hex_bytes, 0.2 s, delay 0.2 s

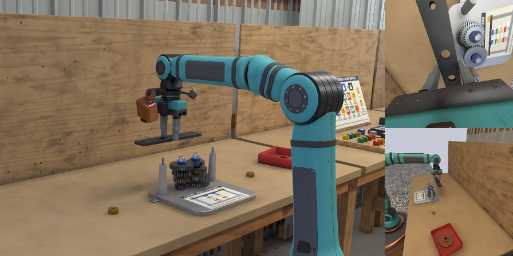R -64 351 1596, -1 100 0, 71 1 -70, 44. Camera 525, 1 20 98, 100 -3 0

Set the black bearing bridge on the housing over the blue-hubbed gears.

82891B877800800800B1F
